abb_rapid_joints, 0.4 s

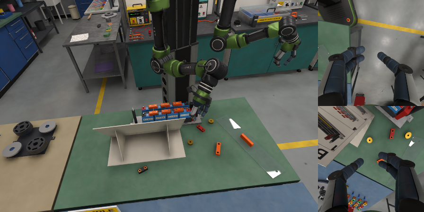R joints -16 -7 120 -45 -107 -108, 406 -213 233, -2 -5 -100, -28 96 -5, 34, tips 0 -26 145, 12 25 146, -12 25 146. L joints 33 -12 130 -24 -86 -146, 338 441 266, 0 0 -100, 31 95 0, 29, tips 0 24 145, 12 -22 146, -12 -22 146. Torso joints 813. Base. Camera 862 -603 859, -67 28 -69, 45 89 -7
T_ROB_R: MoveAbsJ [-15.7,-7.3,119.7,-45.1,-107.1,-107.5], vmax, fine, tool0;
T_ROB_R: g_MoveTo 33.8;
T_ROB_R: Set_thumb [0.0,-25.9,145.2];
T_ROB_R: Set_index [11.5,25.1,146.4];
T_ROB_R: Set_middle [-11.5,24.9,146.4];
T_ROB_L: MoveAbsJ [33.1,-11.6,130.2,-23.7,-85.8,-146.4], vmax, fine, tool0;
T_ROB_L: g_MoveTo 29.0;
T_ROB_L: Set_thumb [0.0,23.8,145.4];
T_ROB_L: Set_index [11.5,-22.1,146.2];
T_ROB_L: Set_middle [-11.5,-22.5,146.3];
Set_torso [812.7];
Set_base [0.0,0.0,0.0];

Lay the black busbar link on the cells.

T_ROB_R: MoveAbsJ [-3.5,2.1,107.2,-45.6,-109.5,-97.3], vmax, fine, tool0;
T_ROB_R: g_MoveTo 33.7;
T_ROB_R: Set_thumb [0.0,-25.9,145.1];
T_ROB_R: Set_index [11.5,24.8,146.7];
T_ROB_R: Set_middle [-11.5,24.8,146.3];
T_ROB_L: MoveAbsJ [33.1,-11.7,130.2,-23.7,-85.9,-146.4], vmax, fine, tool0;
T_ROB_L: Set_index [11.5,-22.0,146.2];
T_ROB_L: Set_middle [-11.5,-22.6,146.2];
Set_base [-0.1,0.1,0.0];
